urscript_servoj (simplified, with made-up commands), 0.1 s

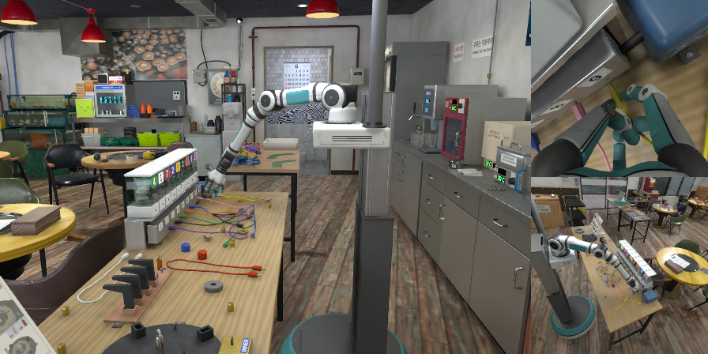R joints 34 86 54 54 22 97, 728 -355 869, 52 1 -85, -85 -2 -52, 39, tips 0 28 100, 13 -2 144, 16 22 108, -16 22 109, -13 -2 144. Torso joints 919. Base. Camera 183 1751 1418, 10 -97 -21, -99 -11 -1
servoj([0.5899, 1.5076, 0.9367, 0.9373, 0.3834, 1.7003])
rq_move(192)
set_thumb([0.000, 0.028, 0.100])
set_index([0.013, -0.002, 0.144])
set_middle([0.016, 0.022, 0.108])
set_ring([-0.016, 0.022, 0.109])
set_little([-0.013, -0.002, 0.144])
set_torso([0.919])
set_base([0.000, 0.000, 0.0000])

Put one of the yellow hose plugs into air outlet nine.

servoj([0.5851, 1.5189, 0.9084, 0.8968, 0.3891, 1.7501])
rq_move(193)
set_thumb([0.000, 0.028, 0.099])
set_index([-0.002, 0.000, 0.135])
set_little([0.002, 0.000, 0.135])
set_base([0.000, 0.000, -0.0002])
